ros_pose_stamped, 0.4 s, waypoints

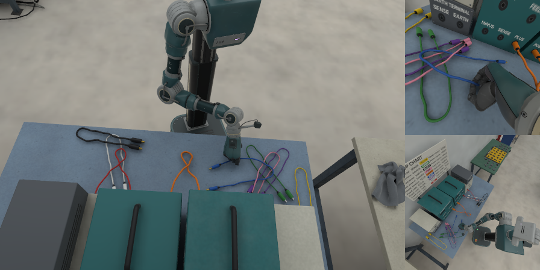R 482 -14 6, 15 26 -95, 86 -51 0, 0, tips 17 40 105, 19 49 107, 7 45 63, -10 43 56, -22 41 51. Base. Camera 869 -408 1108, -44 22 -87, 31 95 8
pose: {position: {x: 0.4821, y: -0.0143, z: 0.0061}, orientation: {x: -0.858, y: -0.490, z: -0.131, w: 0.074}}
gripper: {position: 0.0000}
thumb: {thumb_x: 0.0172, thumb_y: 0.0400, thumb_z: 0.1052}
index: {index_x: 0.0195, index_y: 0.0491, index_z: 0.1073}
middle: {middle_x: 0.0067, middle_y: 0.0448, middle_z: 0.0627}
ring: {ring_x: -0.0100, ring_y: 0.0429, ring_z: 0.0559}
little: {little_x: -0.0217, little_y: 0.0414, little_z: 0.0511}
base: {forward: 0.0000, left: 0.0000, turn_left: 0.000}

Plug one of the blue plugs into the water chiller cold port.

pose: {position: {x: 0.4772, y: -0.0133, z: 0.0007}, orientation: {x: -0.858, y: -0.491, z: -0.130, w: 0.074}}
gripper: {position: 0.0004}
thumb: {thumb_x: 0.0185, thumb_y: 0.0475, thumb_z: 0.1010}
index: {index_x: 0.0216, index_y: 0.0408, index_z: 0.1017}
middle: {middle_x: 0.0066, middle_y: 0.0448, middle_z: 0.0628}
ring: {ring_x: -0.0102, ring_y: 0.0432, ring_z: 0.0557}
little: {little_x: -0.0212, little_y: 0.0412, little_z: 0.0516}
base: {forward: 0.0001, left: -0.0001, turn_left: 0.000}
